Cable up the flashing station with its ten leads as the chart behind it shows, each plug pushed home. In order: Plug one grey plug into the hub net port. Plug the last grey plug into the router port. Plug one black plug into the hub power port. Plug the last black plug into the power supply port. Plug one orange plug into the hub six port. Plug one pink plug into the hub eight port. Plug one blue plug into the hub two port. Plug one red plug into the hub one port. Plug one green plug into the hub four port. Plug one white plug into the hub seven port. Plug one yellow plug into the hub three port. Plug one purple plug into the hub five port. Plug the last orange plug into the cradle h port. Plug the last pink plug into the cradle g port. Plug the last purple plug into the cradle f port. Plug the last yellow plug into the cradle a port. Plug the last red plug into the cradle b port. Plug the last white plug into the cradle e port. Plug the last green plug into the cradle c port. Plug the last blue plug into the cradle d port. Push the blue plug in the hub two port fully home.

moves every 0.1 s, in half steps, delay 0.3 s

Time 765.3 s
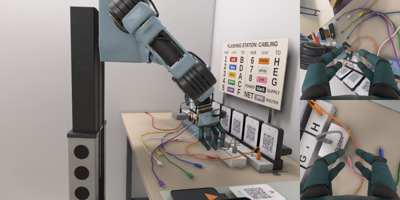C510 R566585488528593476422508438020t518483631i519518631m481519631r481481631e532517428 L549548528500571429500571571039t518528631i519472631m481473631r481527631e494499620

R495508514481466494500t500498501i500502501m500502501r500498501
R495514511486472495500t500498501i500503501m500503501r500498501
R496522507490482496500
R497528503
R497532500499496499500
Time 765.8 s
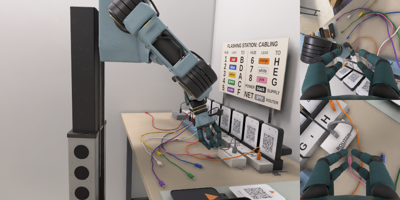C510 R566587491538588472438502422008t518487630i519511630m481511630r481488630e534516433 L549548529500571429500571571039t518528631i519472631m481473631r481527631e494499620

R499530499
R499528499
R499522499
R497518497
R499512499
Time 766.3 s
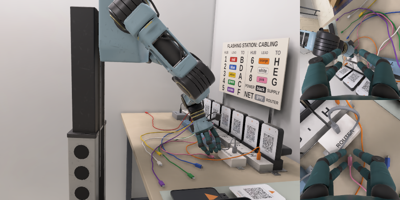C510 R566592492541586471443500418014t518485631i519515631m481515631r481485631e533517437 L549548528500571429500571571039t518528631i519472631m481473631r481527631e494499620

hold
hold
hold
hold
hold
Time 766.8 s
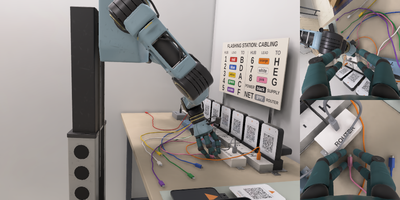C510 R566595492541587472443500418014t518485631i519515631m481515631r481485631e532518438 L549548528500571429500571571039t518528631i519472631m481473631r481527631e494499620

R498500496
hold
hold
R500500497
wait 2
Rr500516494
Rm500485494
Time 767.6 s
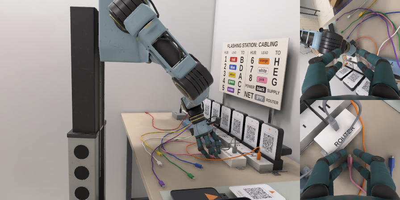C510 R566595492541587472443500418014t518485631i519515631m481515631r481485631e532518437 L549548529500571429500571571039t518528631i519472631m481473631r481527631e494499620

Rr500515493
Rr500515492
hold
hold
hold
hold
